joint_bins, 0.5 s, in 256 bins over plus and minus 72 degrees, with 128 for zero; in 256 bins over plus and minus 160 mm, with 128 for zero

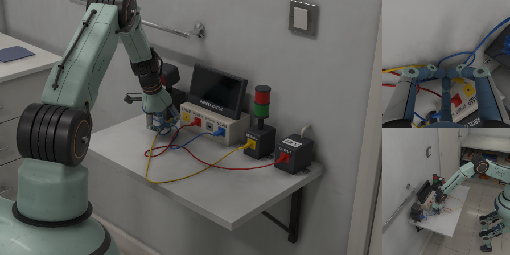R joints -16 48 79 -23 30 48, 624 141 807, 31 -8 -95, 92 -23 32, 4, tips 0 -10 133, 9 5 133, -9 5 132. Torso joints 250. Base. Camera -916 -806 1666, 79 44 -43, 49 -87 1

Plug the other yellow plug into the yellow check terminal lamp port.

134 135 105 155 158 103 1 128 128 128 128 128 128 128 128 128 128 128 128 128
